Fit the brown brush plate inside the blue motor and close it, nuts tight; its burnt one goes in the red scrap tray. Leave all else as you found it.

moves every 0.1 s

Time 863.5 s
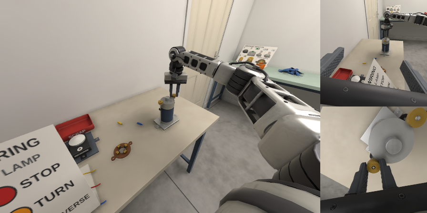C535 R520578382500600500401500486023e567534329 L398509255554518582577529443110e385565188 E471536

R499500500500452500500
R500500500500476501500
hold
R500500500500499500500
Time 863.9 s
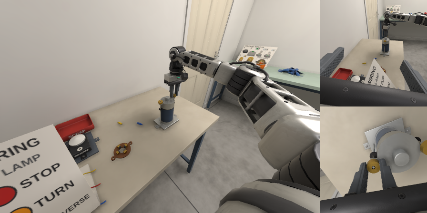C535 R520578382500600500416500445023e568534329 L398509255554518582577529443110e385565188 E471536

hold
hold
R500500500500501500511
hold
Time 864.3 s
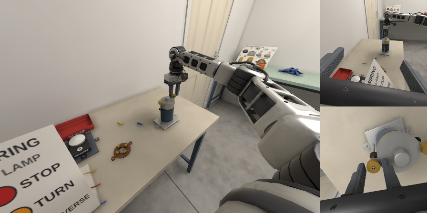C535 R520578382500600500416500445034e567534329 L398509255554518582577529443110e385565188 E471536

R500500500500500500500
hold
R500500500500513500500
R500500500500536500500
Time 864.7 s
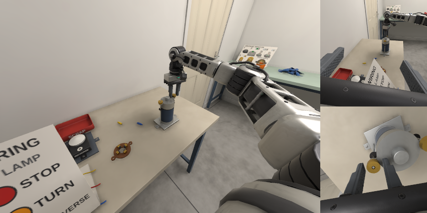C535 R520578382500600500409500458034e567534329 L398509255554518582577529443110e385565188 E471536

R500500500500553500500
R500500500500559500500
R500501500500560500500
R500501500500560500500
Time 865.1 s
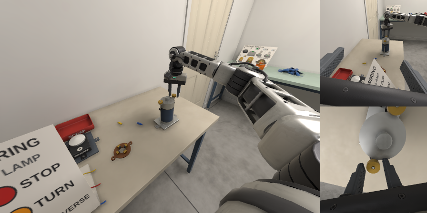C535 R520578382500600500409500541034e567534329 L398509255554518582577529443110e385565188 E471536

R500500500500560500500e502498500
R500500500500560501500
R500500500500559501500
R500500500500559500500
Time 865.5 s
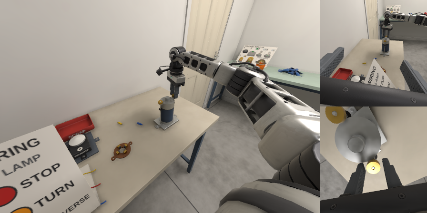C535 R520578382500600500473500596034e568534329 L398509255554518582577529443110e385565188 E471536

R500500500500560500500
R500500500500560500500
R500500500500560500500
R500500500500559500500
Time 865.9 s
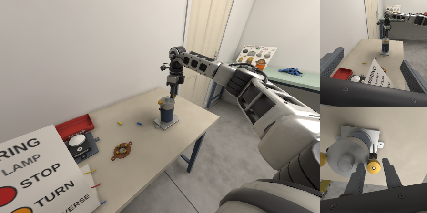C535 R520578382500600500558500582034e567535329 L398509255554518582577529443110e385565188 E471536

R500500500500559500500
R500500500500560500500
R500500500500560500500
R500500500500560500500
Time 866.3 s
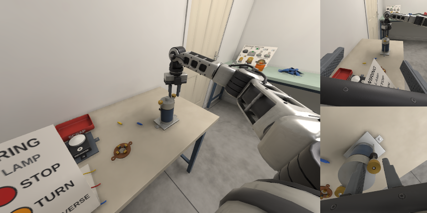C535 R520578382500600500600500508034e567536329 L398509255554518582577529443110e385565188 E471536

R500500499500560500500
R500500499500559500500e501499500
R500500500500559500500
R500500501500560500500
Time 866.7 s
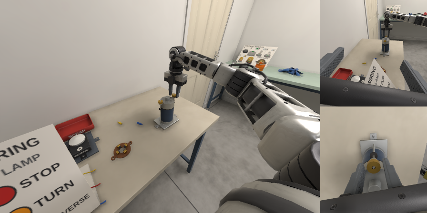C535 R520577382500600500570500428034e567535329 L398508255554518582577529443110e385565188 E471536

R500500500500560500500
R500500500500560500500
R500500500500559500500
R500500500500559501500
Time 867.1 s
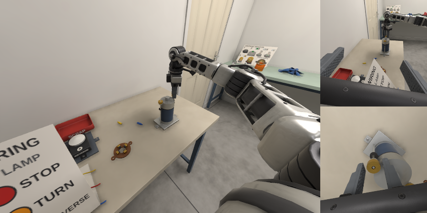C535 R520577382500600500490500401034e567536329 L398508255554518582577529443110e385565188 E471536

R500500500500547501500
R500500500500524500500
hold
hold
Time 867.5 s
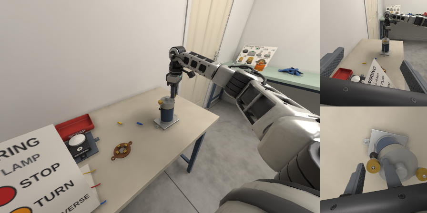C535 R520578382500600500459500409034e567537329 L398508255554518582577529443110e385565188 E471536

hold
R500500500500499500466
hold
hold
hold
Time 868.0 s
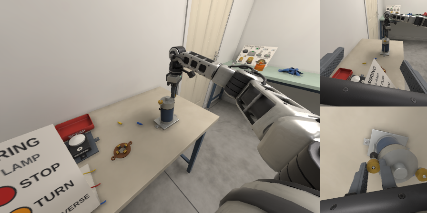C535 R520577382500600500459500409023e567537329 L398508255554518582577529443110e385565188 E471536

R500500500500487500500
R500500500500464500500
R500499500500448500500
R500499500500442500500
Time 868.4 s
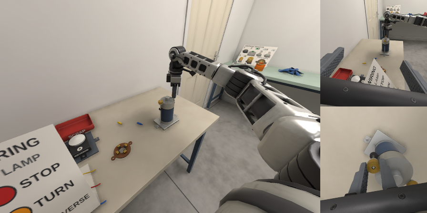C535 R520577382500600500503500400023e567536329 L398508255554518582577529443110e385565188 E471536

R500499500500441500500
R500499500500441500500
R500499500500441500500
R500499500500440500500
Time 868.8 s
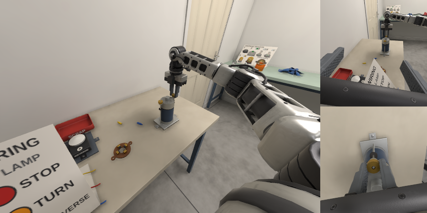C535 R520577382500600500578500438023e567536329 L398508255554518582577529443110e385565188 E471536

R500499500500440500500
R500499500500441500500
R500499500500441500500
R500498500500441500500
